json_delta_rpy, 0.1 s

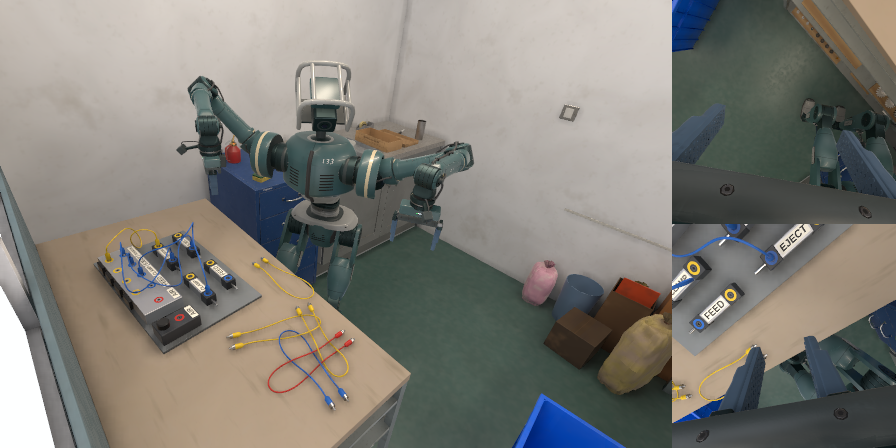R 363 -260 264, 2 1 -100, -78 -62 -2, 40. L 381 412 242, 0 0 -100, 0 -100 0, 110. Base. Camera 1296 388 817, -83 -19 -52, -28 96 8

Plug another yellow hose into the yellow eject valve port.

{"base": {"forward": -1.8, "left": -2.8, "turn_left": -3.1}}
